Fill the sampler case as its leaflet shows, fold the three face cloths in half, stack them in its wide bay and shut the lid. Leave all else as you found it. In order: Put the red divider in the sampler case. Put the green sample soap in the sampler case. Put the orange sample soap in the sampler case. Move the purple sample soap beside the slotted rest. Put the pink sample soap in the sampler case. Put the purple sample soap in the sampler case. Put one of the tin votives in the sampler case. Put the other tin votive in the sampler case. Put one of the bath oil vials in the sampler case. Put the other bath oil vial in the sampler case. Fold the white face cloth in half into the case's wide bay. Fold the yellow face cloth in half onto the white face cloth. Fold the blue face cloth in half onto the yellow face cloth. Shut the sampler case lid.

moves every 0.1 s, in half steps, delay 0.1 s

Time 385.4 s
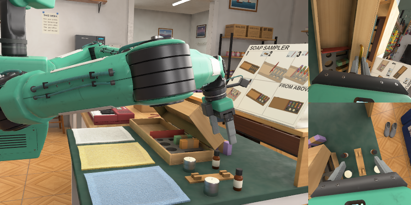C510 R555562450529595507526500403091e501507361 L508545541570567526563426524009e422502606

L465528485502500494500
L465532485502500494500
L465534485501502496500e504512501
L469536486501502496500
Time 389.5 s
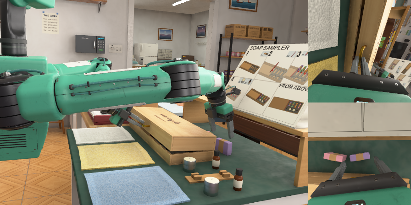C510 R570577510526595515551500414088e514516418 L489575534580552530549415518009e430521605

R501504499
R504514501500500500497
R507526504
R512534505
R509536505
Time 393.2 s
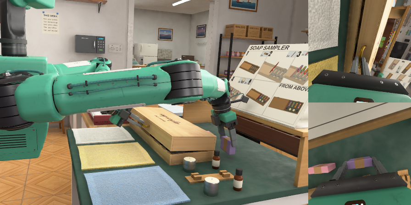C510 R575582497529596506519500402074e515516412 L489575534580552530549415519009e430521605

R508498451500536500500
R506498454500536500500
R505498459500536500500
R503498463500536500500
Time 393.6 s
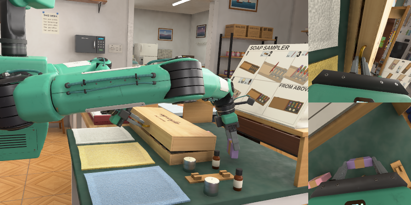C510 R577582487529596497488500401074e515514408 L489575534580552530549415519009e430521605

R502498470500536500500
R503498473500536500500
R501498474500536500500
R501496474500536500500
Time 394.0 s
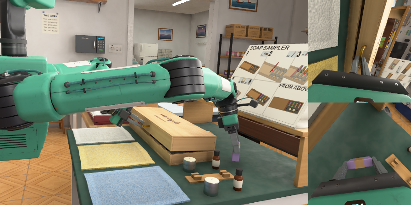C510 R577582482528596490465500406074e515514408 L489575534580552530549415519009e430521605

R501496474500536500500
R501498474500536500500
R501500474500536500500
R501500474500536500500
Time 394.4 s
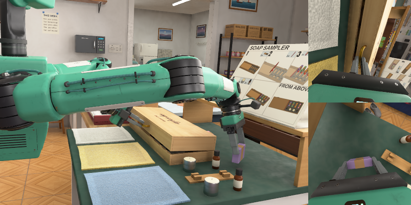C510 R578582476523596482438500421074e514514408 L489575534580552530549415519009e430521605

R501498474500536500500
R500498476500536500500
R498498475500536500500e501498511
R500498476500536500500
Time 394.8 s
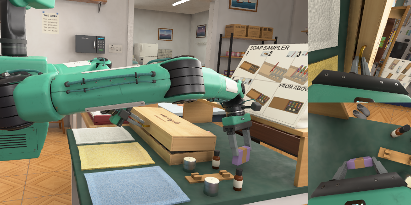C510 R578582471518596477421500438074e514514409 L489575534580552530549415519009e430521605

R501498474500536500500
R500502476500534500500
R499506480500528500500
R499510486500520500500
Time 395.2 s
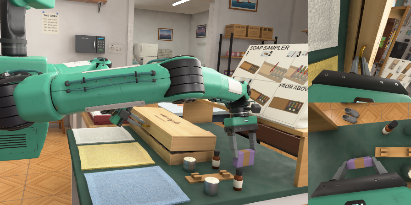C510 R579583466511596473408500461074e515515409 L489575534580552530549415519009e430521605

R499516492500512500500
R498520496
R499516499
R499510499
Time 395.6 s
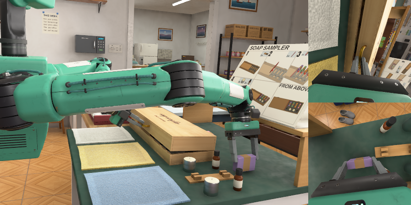C510 R579587465510595472406500465074e515517409 L489575534580552530549415519009e430521605

hold
hold
R499500499501500499512
hold
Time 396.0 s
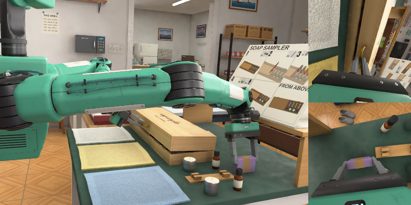C510 R579588465511596473407500464086e515517409 L489575534580552530549415519009e430521605

R499500499
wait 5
R497498500
hold
hold
hold
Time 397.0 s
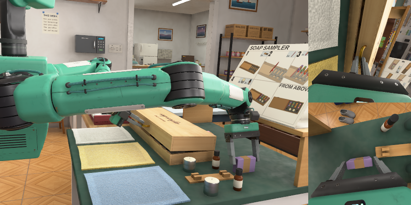C510 R579588466511596473407501465086e515517409 L489575534580552530549415519009e430521605

R497490500
R496478502
R493462505
R492452509500498500500
R488452516500494500500
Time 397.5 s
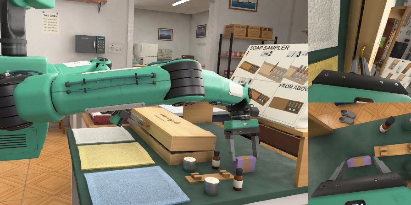C510 R578582467511596473407501464086e514514409 L489575534580552530549415519009e430521605

R487458523500486500500
R488472532500478500500
R487484539500470500500
R486492543500466500500
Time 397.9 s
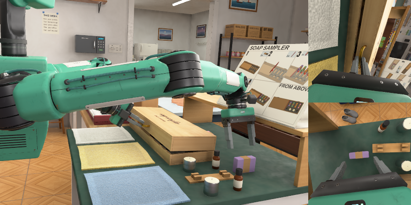C510 R576575472514596474412500453086e514511411 L489575534580552530549415518009e430521605

R484494545500466500500
R484494542500466500500
R484494545500466500500
R484494545500464500500
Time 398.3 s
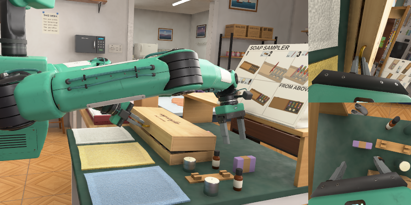C510 R573574482520596479427500432086e513510415 L489575534580552530549415518009e430521605

R484494545500464500500
R486494543500466500500
R484494545500466500500
R483496544500466500500
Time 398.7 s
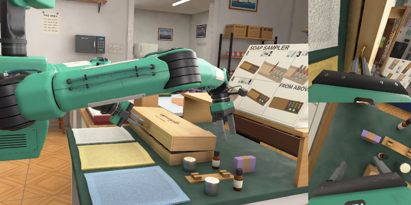C510 R569573493525596485450500413086e513510419 L489575534580552530549415518009e430521605

R483496544501466499500 L500498497501500499500
R483496549501466499500
R484496555500464500500
R484502563500464500500
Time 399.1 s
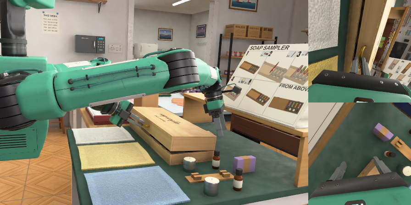C510 R566573504528596492474500403086e512510423 L489575534580551530548414518009e431521604

R483506573500466500500e492512557
R484510582500466500500e487512566
R483510586500466500500
R484510582501468499500
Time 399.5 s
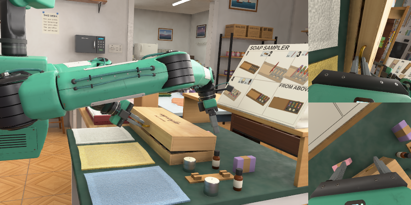C510 R563575522529596500500500400086e510512436 L489575534580551530548414518009e431521604

R485508575501470499500
R488506556501476499500
R491504535500486500500
R497500513501494499500
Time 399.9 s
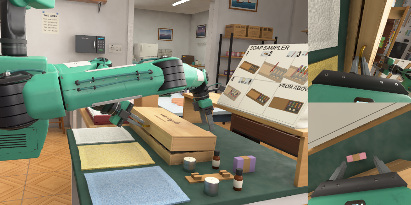C510 R560577535529596505517500401086e507516446 L489575534580551530548414518009e431521604

R499498501501498499500
hold
hold
hold
hold
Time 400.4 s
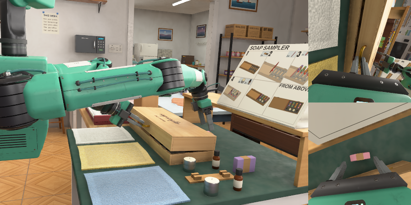C510 R560577535529595506518500402086e507516446 L489575534580551530548414518009e431521604

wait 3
R503504497
R505514497
R510526498
R513534498
R511536499
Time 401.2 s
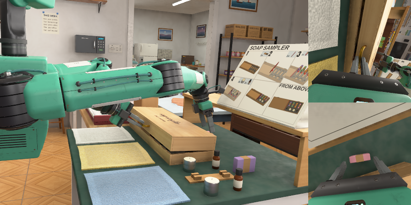C510 R562581535529595506518500402086e507519448 L489575534580551530548414518009e431521604

R508530499
R504522498
R503512497
hold
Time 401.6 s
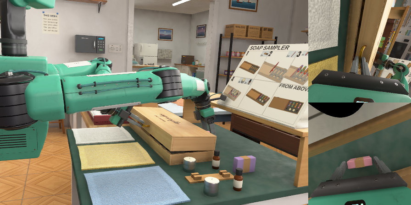C510 R564587536529595506518500402086e507523449 L489575534580551530548414518009e431521604

hold
hold
R499498499500500500495
hold
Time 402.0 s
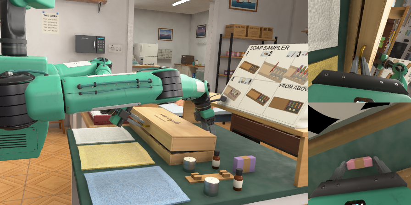C510 R564588536529595505518500402081e507523449 L489575534580551530548414518009e431521604

R497498497500500500495
R498498496
R498498496500500500495
hold
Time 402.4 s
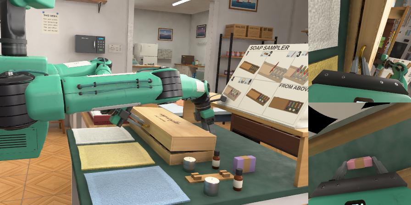C510 R564588536529595505518500402075e507523449 L489575534580551530548414518009e431521604

R500498497500500500495
hold
R497498497500500500495
R497498497
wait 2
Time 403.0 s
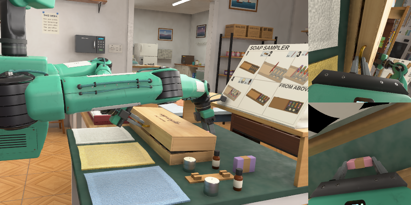C510 R564588536529596505518500402075e507523449 L489575534580551530548414518009e431521604

R497492495
R494482492
R492468488
R489460482
R494460468
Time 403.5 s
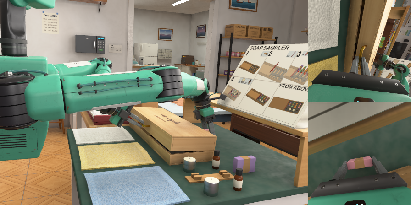C510 R562582534529595505518500402075e508519446 L489575534580551530548414518009e431521604

R502466449500502500500
R513474431
R518482420501504501500
R521484412
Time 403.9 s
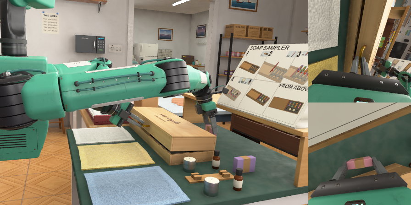C510 R564578523529595505517500401075e512514432 L489575534580551530548414518009e431521604

R523484411500504500500
R523486411
R521486412500504500500
R521486412500506500500
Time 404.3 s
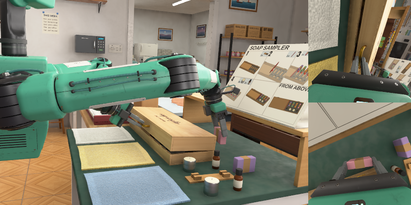C510 R569575504530595505514500401075e514512415 L489575534580551530548414518009e431521605

R519484412499506501500
R506484415499508501500e496488435
R492484415500510500500e493484430
R478484416500512500500
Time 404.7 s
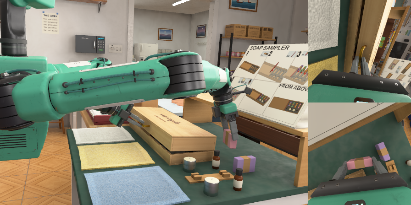C510 R572572486529596503509500400075e513509399 L489575534580552530548414518009e431521605

R466484417500516500500
R461482417500518500500
R460484419500518500500
R461484423499518501500
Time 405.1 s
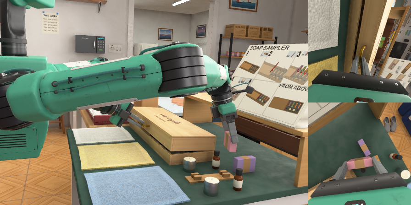C510 R565568466530595499496501400075e509507381 L489575534580551530548414518009e431521605

R463486430499516501500
R471488448500510500500
R482492466500506500500
R492494485
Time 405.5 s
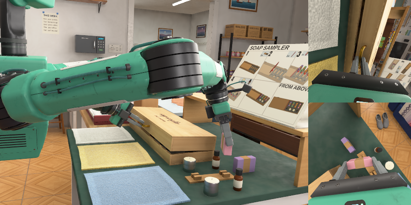C510 R559566455530595497488500401075e505506370 L489575534580551530548414518009e431521605

R497496495500502500500
hold
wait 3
R499498501
R497498503
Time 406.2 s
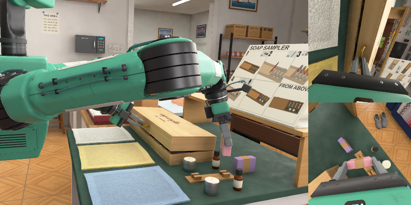C510 R559566453530595496486500401075e505506370 L489575534580551530548414518009e431521604

hold
hold
hold
L501494499
L501490499
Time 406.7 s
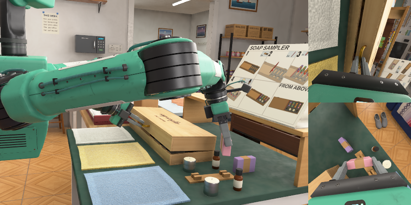C510 R559566454530595496486500401075e505506370 L489575534580552530548414518009e431521605

L503484500500500503500
L504480501
L507474501499502501500
L509468502497502503500
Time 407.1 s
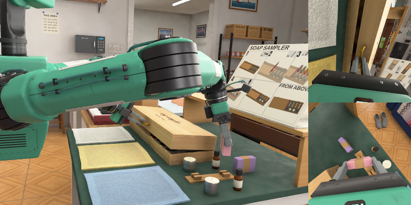C510 R559566454530595496486500401075e505506370 L490572534579554530550416519009e429518605

L511462502499500504500
L514458505499500504500e486468504
L517456505498502506500e482468505
L519454506498502506500e483470501
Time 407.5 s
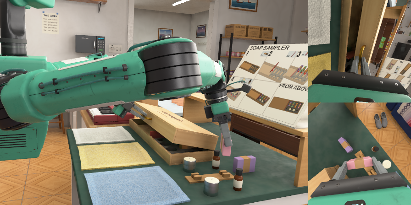C510 R559566454530595496486500401075e505506370 L493564535577558529554418520009e426512606

Re500494506 L523456507499500504500
L525456508499500504500
L525458508498500506500
L527460508498500506500
